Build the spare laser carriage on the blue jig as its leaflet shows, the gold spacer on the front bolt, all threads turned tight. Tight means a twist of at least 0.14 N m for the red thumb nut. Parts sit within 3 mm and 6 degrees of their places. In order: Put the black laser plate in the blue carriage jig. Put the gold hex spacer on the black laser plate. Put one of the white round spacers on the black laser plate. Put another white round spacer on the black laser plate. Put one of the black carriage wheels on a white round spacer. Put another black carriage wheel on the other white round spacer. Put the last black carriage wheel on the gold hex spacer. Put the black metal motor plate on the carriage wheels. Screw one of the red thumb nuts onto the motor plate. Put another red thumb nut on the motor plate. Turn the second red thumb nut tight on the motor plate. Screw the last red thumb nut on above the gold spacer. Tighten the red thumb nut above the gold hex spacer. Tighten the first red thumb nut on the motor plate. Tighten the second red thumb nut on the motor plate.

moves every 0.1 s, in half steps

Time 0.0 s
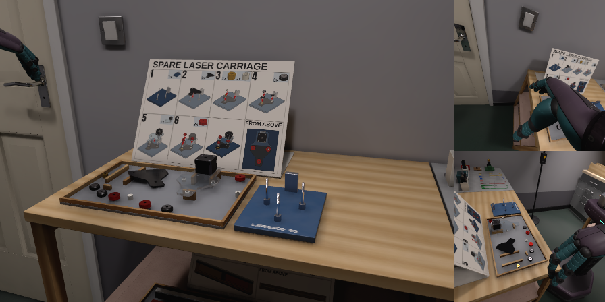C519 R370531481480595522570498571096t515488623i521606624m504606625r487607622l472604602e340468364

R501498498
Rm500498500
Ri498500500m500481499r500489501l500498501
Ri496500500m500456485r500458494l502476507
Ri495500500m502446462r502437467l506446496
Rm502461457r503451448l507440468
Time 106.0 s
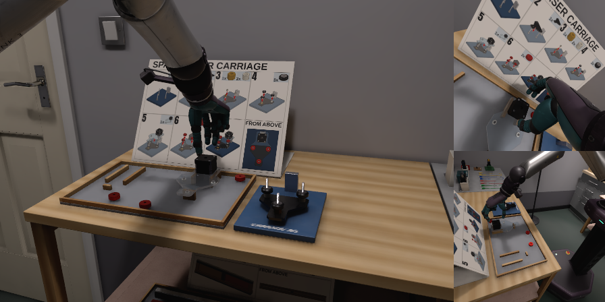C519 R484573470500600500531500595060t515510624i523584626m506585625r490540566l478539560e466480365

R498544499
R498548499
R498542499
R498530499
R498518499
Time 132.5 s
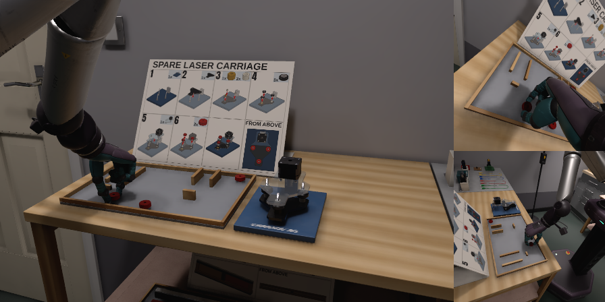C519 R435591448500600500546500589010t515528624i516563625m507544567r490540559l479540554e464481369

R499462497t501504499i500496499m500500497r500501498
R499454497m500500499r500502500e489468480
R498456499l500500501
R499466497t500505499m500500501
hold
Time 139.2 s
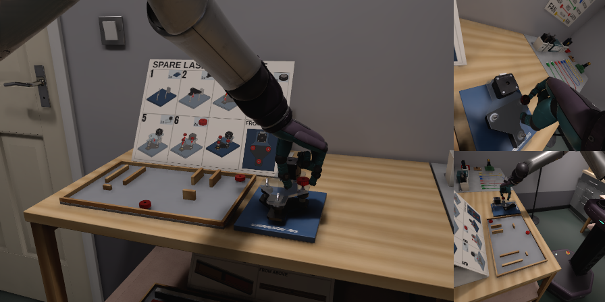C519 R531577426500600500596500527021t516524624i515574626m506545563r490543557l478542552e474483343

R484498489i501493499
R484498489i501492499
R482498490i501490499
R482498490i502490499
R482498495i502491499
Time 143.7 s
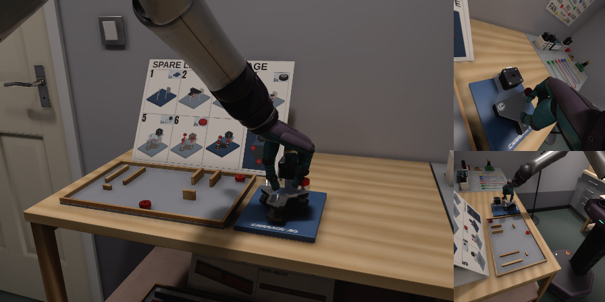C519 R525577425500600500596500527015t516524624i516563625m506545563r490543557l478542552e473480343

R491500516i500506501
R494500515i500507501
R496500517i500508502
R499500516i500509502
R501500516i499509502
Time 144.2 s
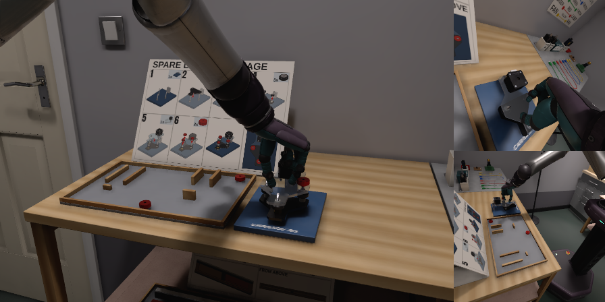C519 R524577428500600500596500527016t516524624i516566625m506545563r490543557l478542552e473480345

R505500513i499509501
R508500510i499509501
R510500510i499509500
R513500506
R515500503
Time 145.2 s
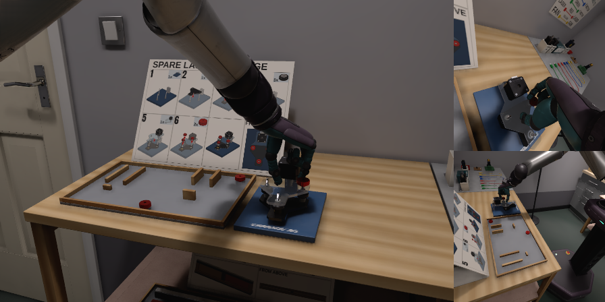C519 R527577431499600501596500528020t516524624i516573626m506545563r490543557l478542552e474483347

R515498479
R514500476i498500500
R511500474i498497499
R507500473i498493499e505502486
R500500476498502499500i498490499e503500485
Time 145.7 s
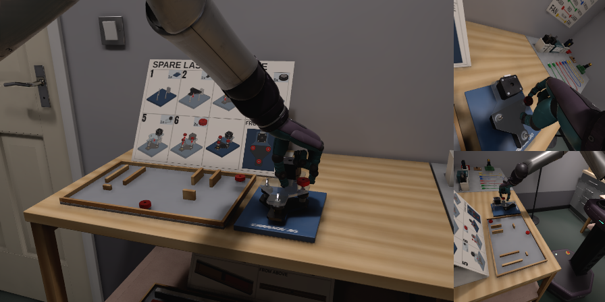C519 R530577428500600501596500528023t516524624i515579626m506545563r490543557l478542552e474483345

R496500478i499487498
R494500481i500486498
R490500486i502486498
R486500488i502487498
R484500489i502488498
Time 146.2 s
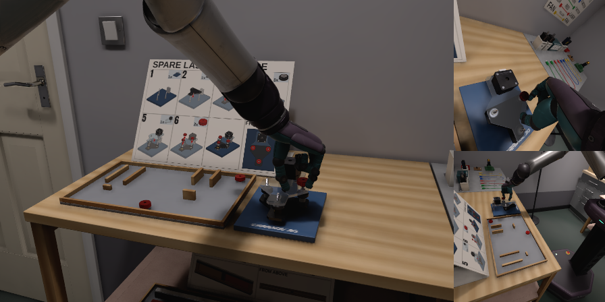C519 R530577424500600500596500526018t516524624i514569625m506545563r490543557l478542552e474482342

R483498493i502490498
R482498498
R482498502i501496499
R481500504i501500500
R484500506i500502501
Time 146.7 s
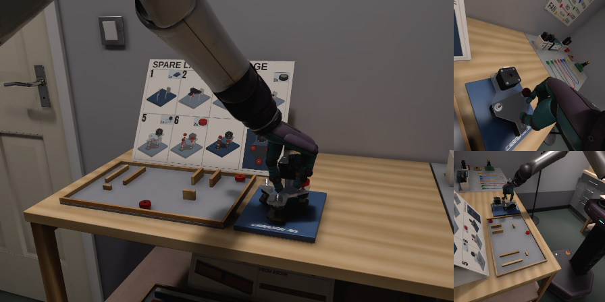C519 R526577424500600500596500527014t516524624i516561624m506545563r490543557l478542552e473480342

R487498508i500504501
R490498510i500505501
R489498512i500506501
R490498515i500506501
R493500517i500507501
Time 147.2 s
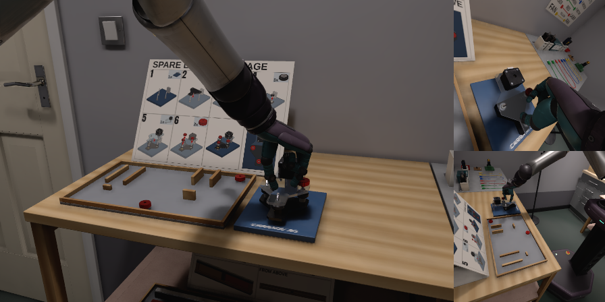C519 R525577426500600500596500527015t516524624i516564624m506545563r490543557l478542552e473480343

R495500518i500508502
R498500518i500509502
R501500516i500509502
R505500513i500509501
R506500512i499509501
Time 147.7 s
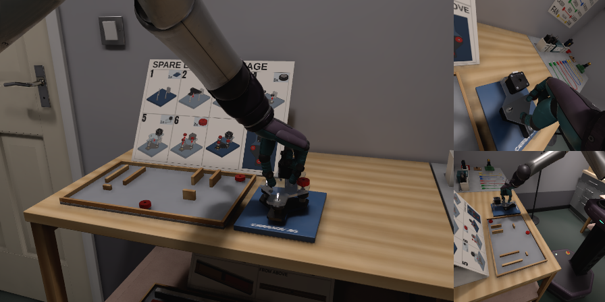C519 R524577429500600500596500527017t516524624i516567625m506545563r490543557l478542552e473481346

R510500510i499509501
R513500506
R515500503i499507500
R517498497
R519498494
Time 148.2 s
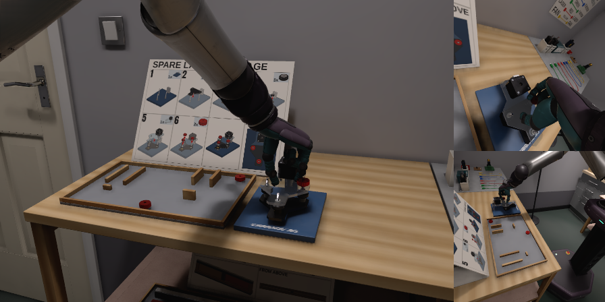C519 R526577431500600500596500527020t516524624i516572625m506545563r490543557l478542552e474483347

R518498491i499503500
R518498488
R517498485i498502500
R519498484i498501501
R519498484i498500500
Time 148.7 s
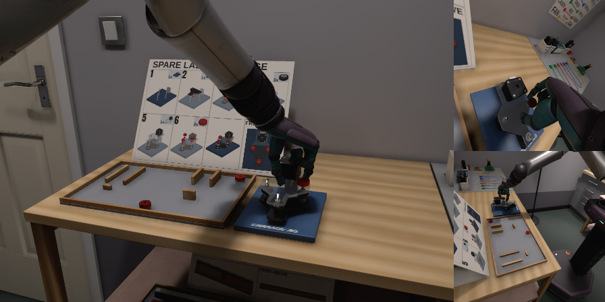C519 R529577431500600500596500528021t516524624i516576626m506545563r490543557l478542552e474484347

R517500483i498497500
R515500486i499495499
R510500490i500493499
Ri500493499
Ri501493499
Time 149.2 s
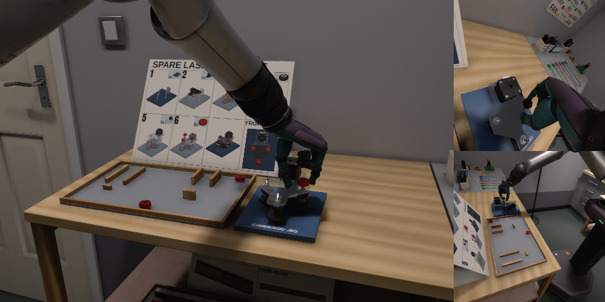C519 R532577429500600500596500527020t516524624i514572626m506545563r490543557l478542552e475485345

hold
Ri501494499
Ri501494499
Ri501493499
R495498497
R493498493i501493499
R489498488i501493499
R487498484i501492499
R485498483
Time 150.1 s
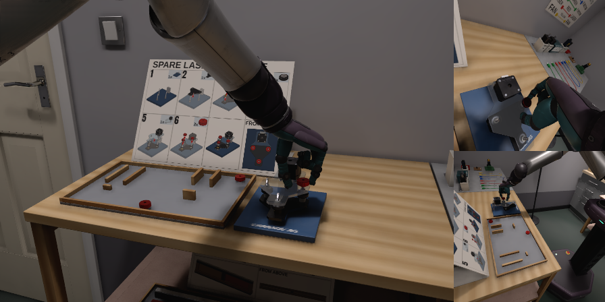C519 R532577427500600500596500527020t516524624i515573626m506545563r490543557l478542552e475484345

R485500483i501489498
R483500486i502488498
R484500489i502487498
R482498490i502488498
R481498492i502488497
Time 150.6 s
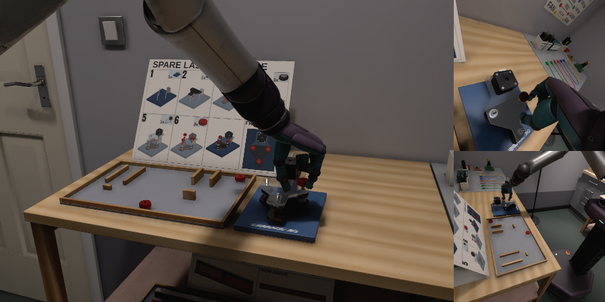C519 R530577424500600500596500526018t516524624i515568626m506545563r490543557l478542552e474482343

R479498495
R481498499i502494498
R482498502i501498500
R483500503i500503501
R485500504i500505501
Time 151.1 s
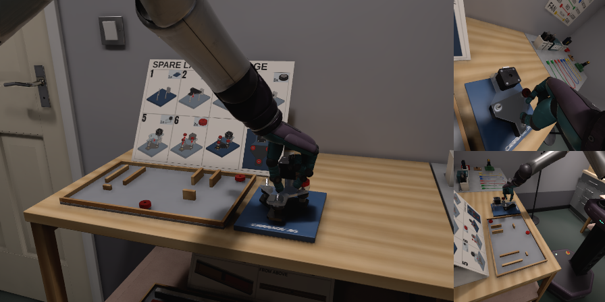C519 R527577424500600500596500527014t516524624i517560624m506545563r490543557l478542552e473480342

R487500508i499506501
R488500511i499506501
R488500514i499507502
R490500515i500507502
R493500517i500508502
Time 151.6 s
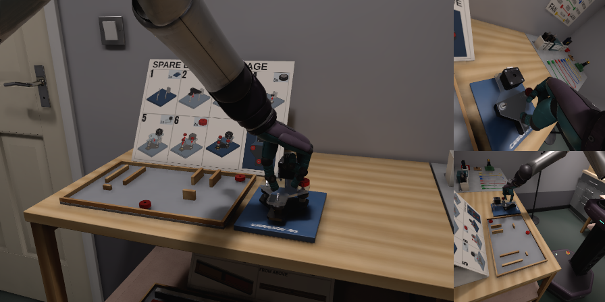C519 R525577425500600500596500527016t516524624i516564625m506545563r490543557l478542552e473480344

R498500518i500508501
R500500517i500509501
R501500516i500510501
R504500515
R506500512i500510502
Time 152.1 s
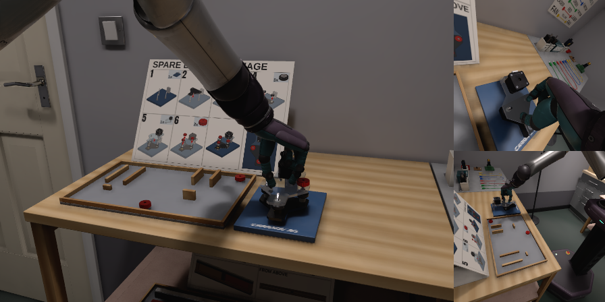C519 R524577429500600500596500527017t516524624i516567625m506545563r490543557l478542552e473481346

R510500510i499510502
R513500506
R515500503i499507500
R517498497i499505500
R518498495
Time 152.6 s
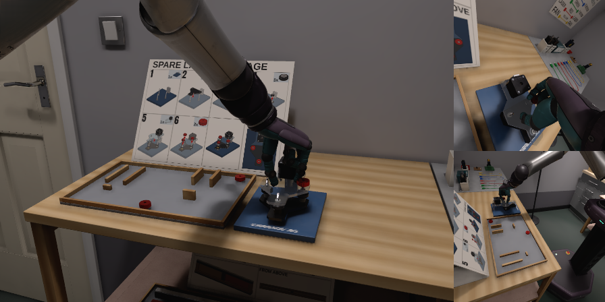C519 R526577431500600500596500527020t516524624i516572626m506545563r490543557l478542552e474483347

R518498491i499503500
R516498487i499502500
R514498483i498501500
R512498479
R513500475i498499499
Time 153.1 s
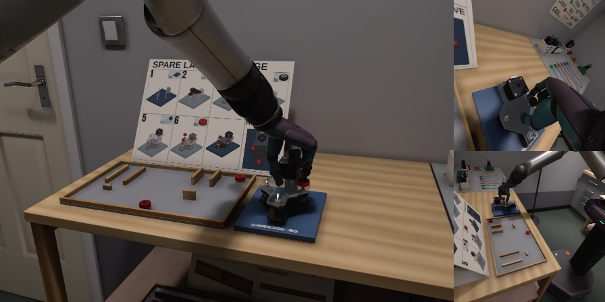C519 R528577431500600500596500528021t516524624i516574626m506545563r490543557l478542552e474483347

R511500474i498497499
R507500473i498493499
R501500477i499489499
R498500479i500487499
R494500481i501486498
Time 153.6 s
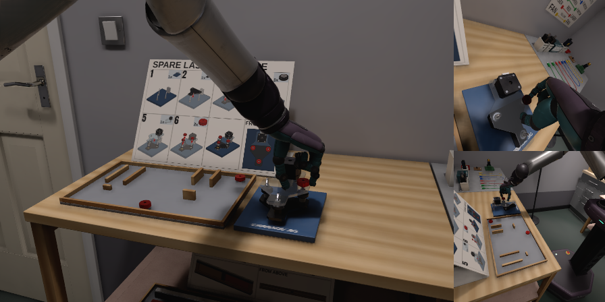C519 R530577426500600500596500527022t516524624i514577626m506545563r490543557l478542552e474483344

R490500483i502486498
R487498487i502486498
R485498490i502487498
R483498493
R482498498i502492498
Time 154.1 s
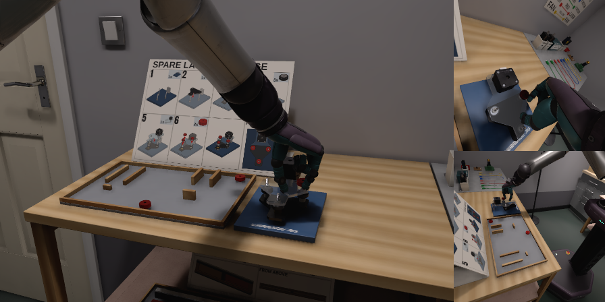C519 R529577423500600500596500527016t516524624i515565625m506545563r490543557l478542552e474481342

R483498500i501495499
R482500502i501498500
R484500506i500502501
R485500507i500504501
R488498511i500505501
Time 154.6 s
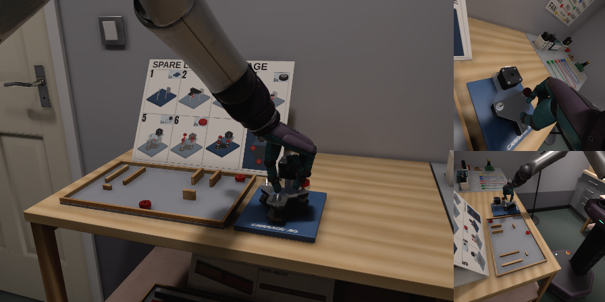C519 R526577424500600500596500527014t516524624i516562624m506545563r490543557l478542552e473480343

R489498512i500506501
R490498515i500506501
R491500516i500507501
R496500517i500508501
R499500516i500508501
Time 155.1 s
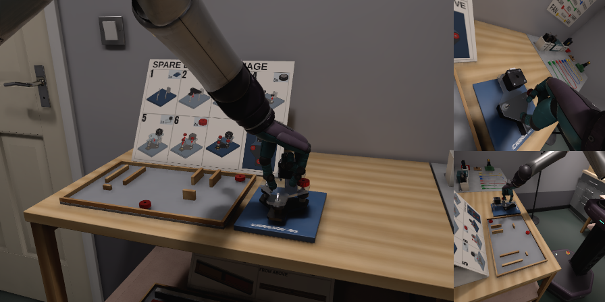C519 R524577427500600500596500527016t516524624i516565624m506545563r490543557l478542552e473480345

R501500516i500509501
R503500514
R506500512i500510502
R510500510e508516503
R513500506
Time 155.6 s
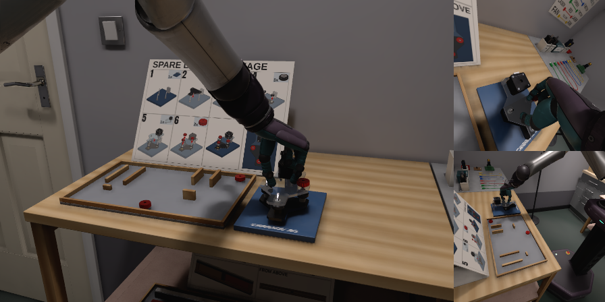C519 R524577430500600500596500527018t516524624i517570626m506545563r490543557l478542552e473482347

R515500503i499506501
R516500499i499504500
R515500496i498503500
R517500492i498503500
R516500487i498503500
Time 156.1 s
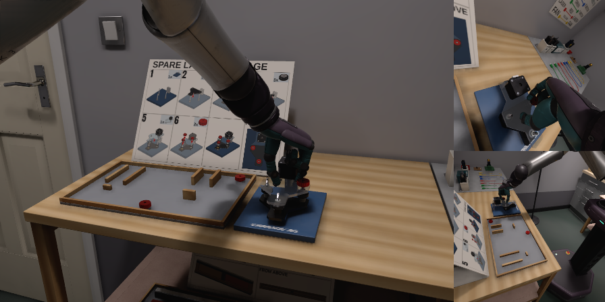C519 R527577431500600500596500528019t516524624i516571626m506545563r490543557l478542552e474484347

R514500483
R515500479i498503500
R514498476
R499498497500500500500
Ri497502500
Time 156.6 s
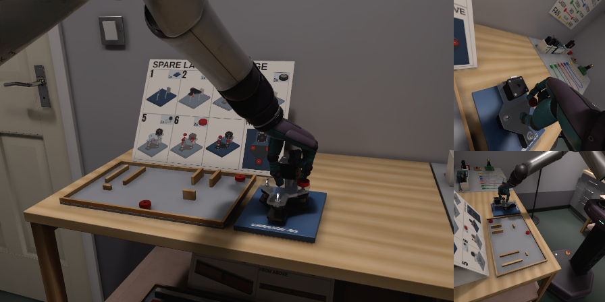C519 R528577431500600501596500529021t516524624i517574626m506545563r490543557l478542552e474484346

hold
Ri498496500
Ri498495499
Ri499494499
Ri499493499
R499486497i500492499
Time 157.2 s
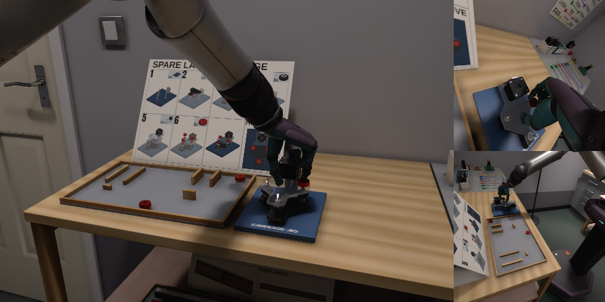C519 R528577432500600501596500529021t516524624i514574626m506545563r490543557l478542552e474484346

R498466503501502498500i500491499
R485434504506504492500i500491499
R466406501514504483500i500492498
R438398501521506476500i501500500m500500502r500499501l500499501
R411406499529508472500i500504500r500500502l500498503e434406476
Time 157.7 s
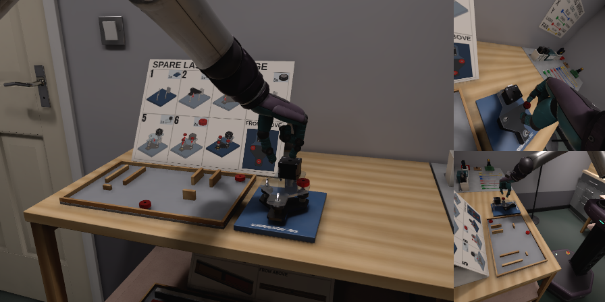C519 R523563432509599508596489526017t516524624i515566625m506545564r490542558l478541552e469475344

R388422501531508473500t499499500i500505501m500499507r500497504l500499502e433416481
R372440499531510475500i500504500m500500505r500497504l501498503e437428486
R364458501529510483500m500500502r500498504l501499505e446444497
R358474502525510493500m500500502e455458505
R357488503519510501500m500500502r500500502e463468516
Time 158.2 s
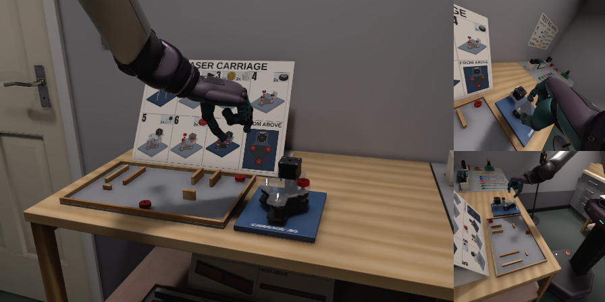C519 R498553433523594526595472515019t515523624i515571625m506544570r490539564l479539559e457461342

R358500505512510508500m500500502r500500502l500500501e470478523
R360514506503510514500m500500502l500500501e476488535
R363524505494510520500m500500502r500501501e484498545
R367542506484510523500m500500502r500501501e496512558
R375556509475510526500m500500502
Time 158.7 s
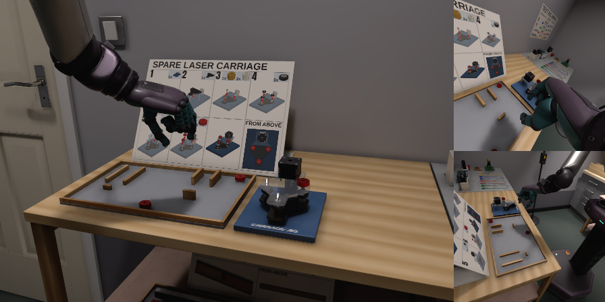C519 R473556435516595526598481509020t515523624i515571625m506544573r490540566l479539560e453458348

R389576509467510526500
R404592509466508525500
R428600506468506522500
R452600503474504516500
R473584501483502510500
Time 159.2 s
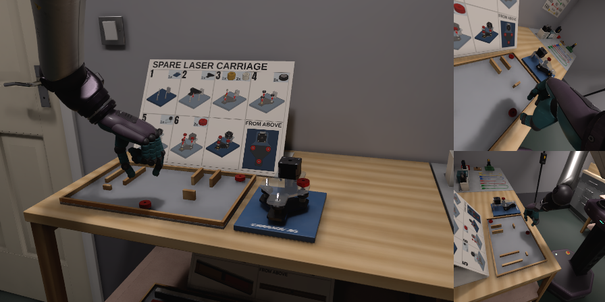C519 R454576436501600503600499506020t515523624i515571625m506544574r490540566l479539560e456468366

R488566499e518548541
R497540498e513532523
R498522499
hold
hold
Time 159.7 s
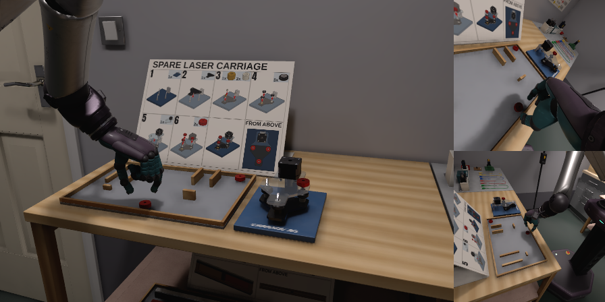C519 R453583436500600501600500506020t515523624i515571625m506544574r490540566l479539560e458475371

hold
R499498497
hold
R500508500498500499500
R502522504498502499500
R503536507
R504542505
R501538503
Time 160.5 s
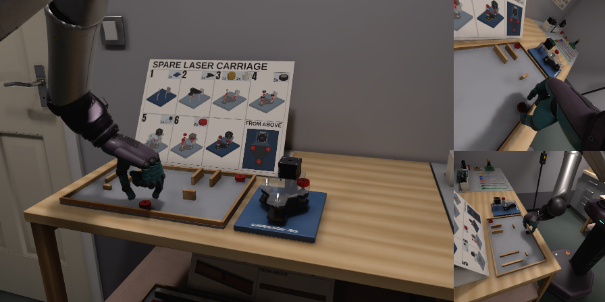C519 R454586437500600500600500505020t515523624i515571625m506544574r490540566l479539560e459478374

R502530501
R498520499
hold
hold
hold
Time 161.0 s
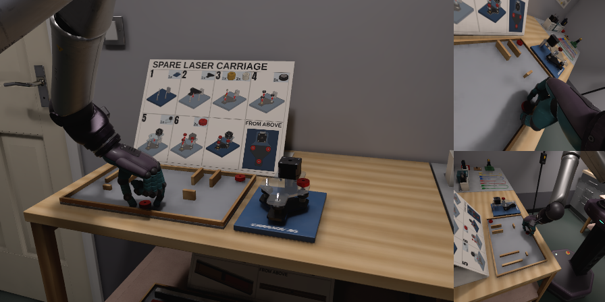C519 R454591437500600500600500505020t515523624i515571625m506544574r490540566l479539560e459481376

Rt500501500i500499500
Rt500504500i500497500
R501498498
Rt500504500i500497500
Rt500503500i500497500
Rt500503500i500497500
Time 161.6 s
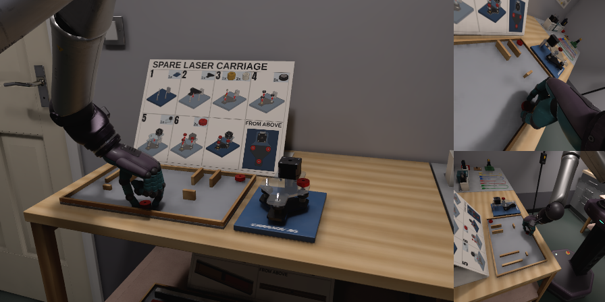C519 R454591437500600500600500505014t515527624i516568625m506544574r490540566l479539560e459481376

Rt500503500i500497500
Rt500503500i500496500
Rt500501500i500499500
Rt500505499i500495499m500500499r500500499l500500499
Rt501509497i501491497m500500497r500500497l501500497
